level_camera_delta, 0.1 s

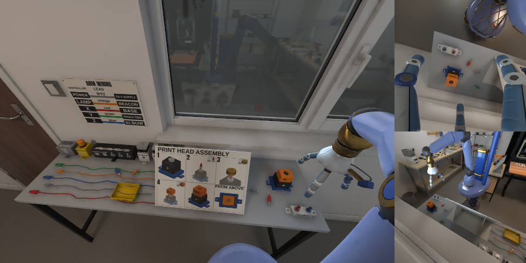R 424 485 305, 0 100 0, -95 0 32, 142, tips 0 -82 147, 71 41 147, -71 41 147. Base. Camera 765, 0 65 76, 100 0 0

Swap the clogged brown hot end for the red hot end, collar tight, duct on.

R501500499500500500500 B507529500
